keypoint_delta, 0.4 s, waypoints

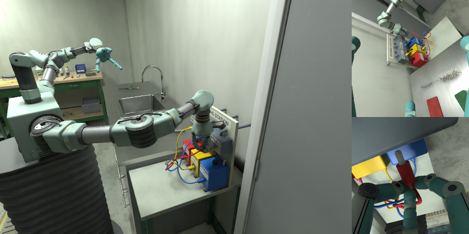R 109 507 739, 3 100 2, -49 3 -87, 0, tips 0 -8 143, 13 5 144, -2 0 143. L -402 189 1200, 57 38 -73, -81 43 -40, 142, tips 0 82 147, 71 -41 147, -71 -41 147. Base. Camera 1580, -1 42 91, 100 2 0

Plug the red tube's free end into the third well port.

R503501502509501534473499459t500530477i462481463m534481460 L500500500499499499499500499 B500500500
